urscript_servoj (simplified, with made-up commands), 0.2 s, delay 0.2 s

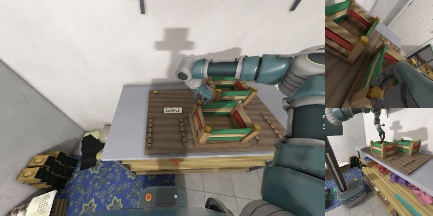R joints 107 37 -116 100 85 -107 153, 511 -223 965, 0 0 -100, -9 -100 0, 18, tips 14 29 124, 24 63 124, 6 63 125, -10 43 56, -22 42 51. Torso joints 672. Base. Camera 120 -19 1392, 64 -1 -77, -2 -100 -1
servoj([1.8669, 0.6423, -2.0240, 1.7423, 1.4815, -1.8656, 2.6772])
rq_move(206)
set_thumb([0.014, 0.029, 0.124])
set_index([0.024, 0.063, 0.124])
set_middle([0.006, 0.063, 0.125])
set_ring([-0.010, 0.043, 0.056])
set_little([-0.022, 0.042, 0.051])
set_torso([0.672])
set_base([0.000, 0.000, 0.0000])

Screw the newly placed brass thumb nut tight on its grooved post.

servoj([1.8736, 0.6253, -2.0437, 1.7106, 1.5281, -1.8642, 2.7285])
rq_move(245)
set_thumb([0.017, 0.047, 0.118])
set_index([0.023, 0.055, 0.122])
set_middle([0.006, 0.055, 0.122])
set_ring([-0.010, 0.042, 0.056])
set_little([-0.021, 0.041, 0.051])
set_torso([0.674])
set_base([0.000, 0.000, 0.0001])
